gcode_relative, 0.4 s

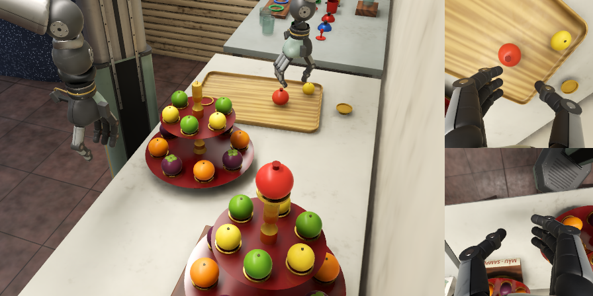R 419 -284 985, -1 0 -100, -54 84 0, 44, tips 0 -31 145, 23 29 146, 0 30 146, -23 29 146. L 369 400 918, 0 -1 -100, 40 91 -1, 55, tips 0 37 145, 23 -36 147, 0 -36 147, -23 -36 146. Base. Camera 1198 -473 1585, -63 45 -63, 58 82 0

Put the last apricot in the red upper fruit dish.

T1 G91 G1 X0.0 Y0.3 Z0.1 A0.0 B0.0 C0.0 S43.9
T2 G91 G1 X-19.3 Y80.6 Z-37.2 A0.0 B-0.1 C11.1 S55.4
